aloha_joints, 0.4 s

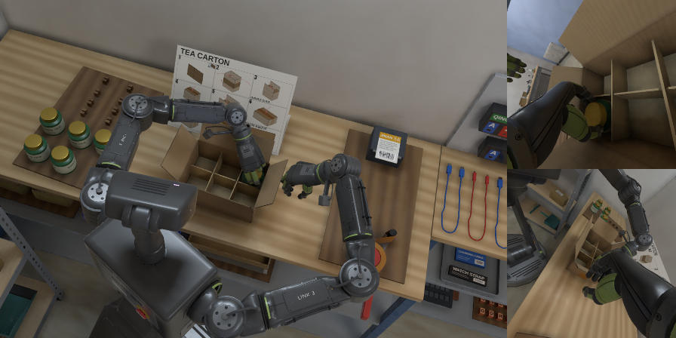R joints 99 36 -91 83 130 -78 -63, 473 -93 245, -1 0 -100, -32 95 0, 18, tips 15 30 125, 21 63 125, 4 63 125, -12 64 121, -28 66 109. L joints 85 36 -96 78 125 -64 -99, 512 97 96, 24 -16 -96, 56 83 1, 47, tips 15 -16 124, 24 -77 125, 7 -79 125, -10 -43 56, -22 -42 51. Torso joints 428. Base. Camera -219 -421 1582, 43 30 -85, 66 -75 7
[1.475, 0.624, -1.668, 1.368, 2.188, -1.111, -1.733, 0.49, 0.015, -0.016, 0.124, 0.024, -0.077, 0.125, 0.007, -0.079, 0.125, -0.010, -0.043, 0.056, -0.022, -0.042, 0.051, 1.735, 0.622, -1.583, 1.442, 2.266, -1.364, -1.104, 0.19, 0.015, 0.030, 0.125, 0.021, 0.063, 0.125, 0.004, 0.063, 0.125, -0.012, 0.064, 0.121, -0.028, 0.066, 0.109, 0.428, 0.000, 0.000, 0.000]

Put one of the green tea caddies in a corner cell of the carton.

[1.574, 0.637, -1.674, 1.401, 2.230, -1.158, -1.679, 0.56, 0.015, -0.011, 0.124, 0.024, -0.082, 0.126, 0.007, -0.084, 0.126, -0.010, -0.042, 0.056, -0.022, -0.042, 0.051, 1.742, 0.623, -1.581, 1.443, 2.269, -1.369, -1.099, 0.19, 0.015, 0.030, 0.125, 0.021, 0.063, 0.125, 0.004, 0.064, 0.125, -0.012, 0.065, 0.121, -0.028, 0.067, 0.109, 0.424, 0.000, 0.000, 0.000]
